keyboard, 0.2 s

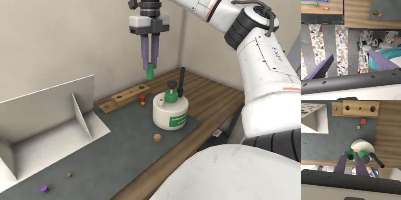R -2 211 527, -1 100 -1, 82 1 58, 26. L -337 133 -255, 0 100 0, 62 0 78, 128. Base. Head -51 35. Camera 504, 0 57 82, 100 0 0

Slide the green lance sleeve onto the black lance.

R> d41 r16 w22 x4
